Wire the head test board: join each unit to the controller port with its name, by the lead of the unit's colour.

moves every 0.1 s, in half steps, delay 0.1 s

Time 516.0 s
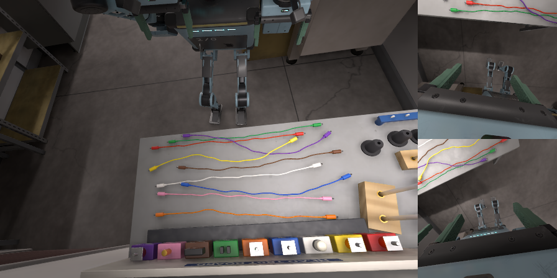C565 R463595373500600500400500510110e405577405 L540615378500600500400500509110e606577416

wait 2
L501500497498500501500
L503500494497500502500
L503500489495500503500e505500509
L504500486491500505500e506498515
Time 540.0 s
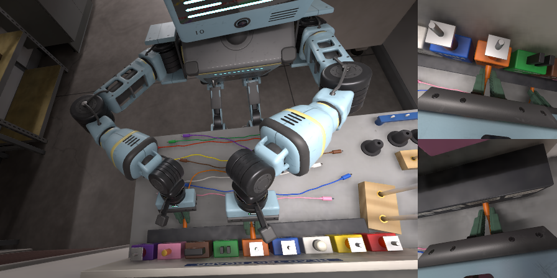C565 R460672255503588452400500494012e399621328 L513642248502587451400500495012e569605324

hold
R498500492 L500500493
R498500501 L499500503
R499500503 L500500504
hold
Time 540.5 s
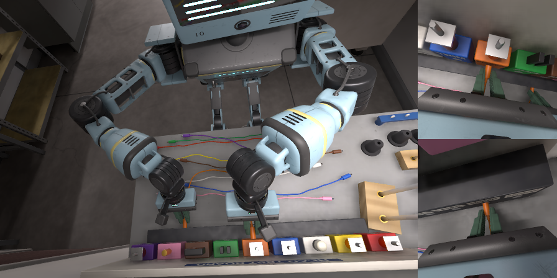C565 R460672255503587450400500494012e398621329 L513642248502586449400499495012e570605324

hold
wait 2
R498500504
hold
R499498505
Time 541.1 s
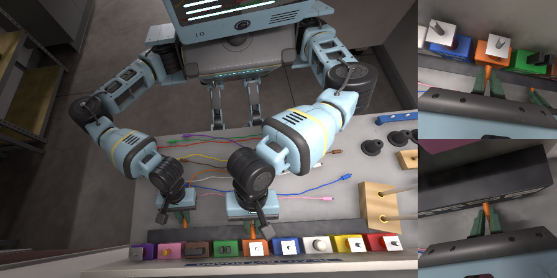C565 R460673255503586449400500494012e397621329 L513642248502586449400499495012e571604325

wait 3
R499498498 L500500504
R499498494
R500498488
R500498484
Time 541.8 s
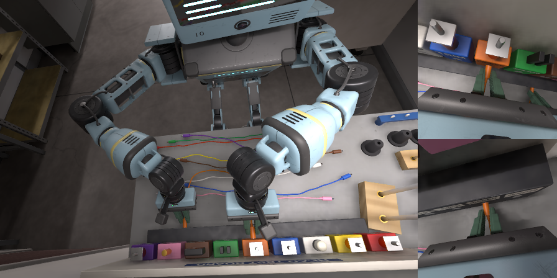C565 R460672255503587450400500494012e398621329 L513642248502586449400499495012e571605325

hold
R498500485
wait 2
R499500494
R498500501
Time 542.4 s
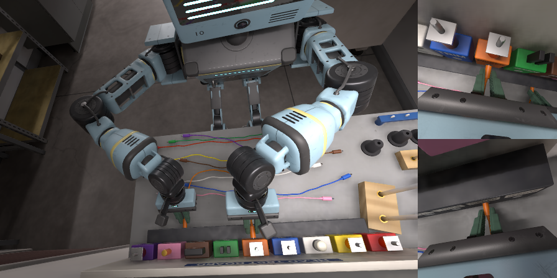C565 R460672255503587452400500494012e398621328 L513642248502586449400499495012e571605325

hold
R498500501
hold
hold
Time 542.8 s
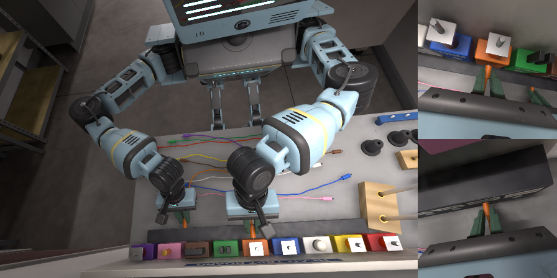C565 R460673255503586450400500494012e397621329 L513642248502586449400499495012e571604325

R498500501500500500515 L500500500500500500515
hold
hold
hold
hold
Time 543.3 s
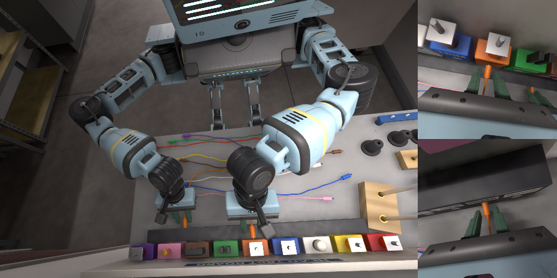C565 R460673255503586450400500494027e397621329 L513642248502586449400499495027e571604325

hold
L500500500
hold
R502500499
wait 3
R499488519500500500503 L500488521500500500503
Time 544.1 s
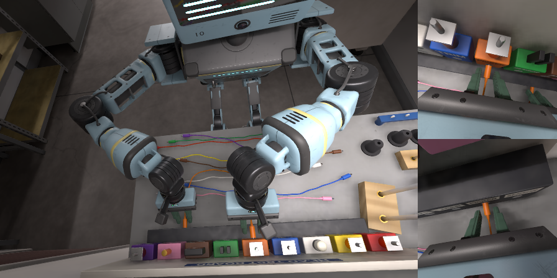C565 R460673255503586450400500494027e397621329 L513642248502586449400499495027e571604325

R499474538500502500500 L501474541
R497466548500504500500 L508466558500496500500
R497468548500508500500 L520470562500490500500
R497476534500520500500e498476508 L531478558500478500500
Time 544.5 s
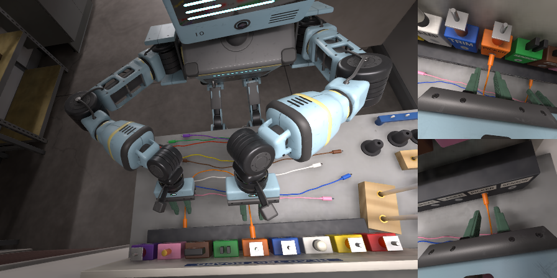C565 R460667263502586449400500496030e395619332 L514637258503586449400499493030e576600326

R496484521501530502500 L541486555502468499500
R496490516503534501500 L547494549501464497500
R496490514502534499500 L552496546499464498500
R496488514500534500500 L554502543500464500500e531480517
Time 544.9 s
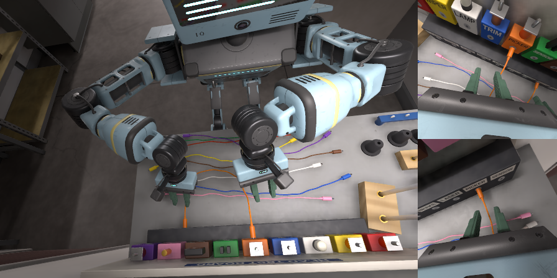C565 R459664268491587451402500518030e396615332 L523634269515586451404500471030e583595330

R497488515500534500500 L559506538500464500500
R496490516500534500500 L561510530502464499500
R496490516500534500500 L562516524502464499500
R498492517501534502500 L565522516500464500500
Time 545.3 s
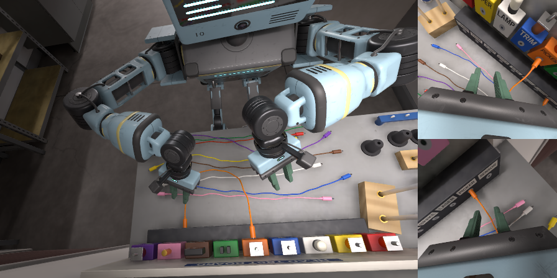C565 R458661272478586455411500545030e401612329 L537636277528586458418500443030e591592333

R499494519501534502500 L564524512500464500500
R500494521500534500500 L563526510500464500500
R500496521500534500500 L562524511500464500500
R500498521500534500500 L563524513502464499500
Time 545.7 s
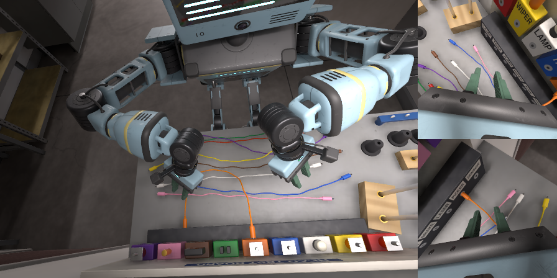C565 R458660276468586461423500564030e404610327 L549641279537586466433499425030e596593334

R500500521500534500500e523488492 L562524511502464499500e525506507
R500502521500534500500 L562526511500464500500
R503504521500534500500 L562524511499464498500
R503508521502534499500e525492491 L563524513499464498500
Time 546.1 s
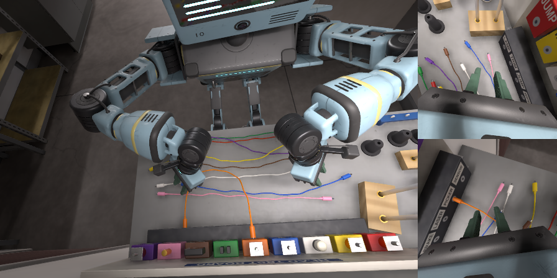C565 R458660280459586470442500581030e409609325 L563647282545587478456499410030e602595335

R501510518502534499500e523480496 L562524511500464500500
R500512516500534500500e522488494 L560526512500464500500
R501516513500534500500e520500491 L560526512500464500500
R502518511500534500500e517506490 L560526512500466500500
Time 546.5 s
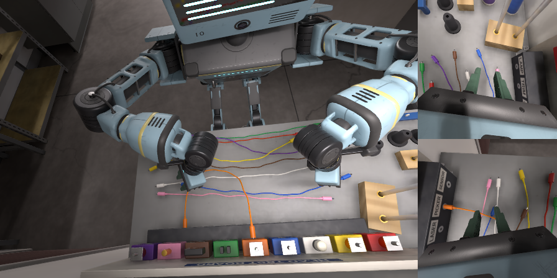C565 R458663285453586484468500595030e415607323 L578653285550587492486500401030e611599337

R501518509500534500500e519496494 L560526512500466500500
R500520507500534500500e522492494 L560530512502464499500
R500516504500534500500e518496495 L553532511499464498500
R499518503500534500500e516508491 L542542508499464498500
